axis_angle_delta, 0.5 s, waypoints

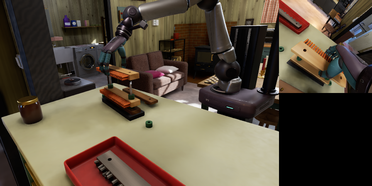R 584 -187 1129, 0 0 -100, 99 11 0, 64, tips 14 7 124, 21 87 126, 4 86 125, -13 85 122, -28 84 109. Base. Camera 916 449 1294, -54 -77 -35, -81 59 -4

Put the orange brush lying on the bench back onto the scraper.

position: 0.0 0.1 -0.8; rotation: 0.00 0.11 -0.99 0.5; gripper: 5.0; thumb: 0.1 2.1 -0.2; index: 0.0 -1.1 0.0; middle: 0.0 -0.6 -0.1; ring: 0.0 -0.4 0.0; little: 0.0 0.0 0.0
base: 0.0 0.0 0.0
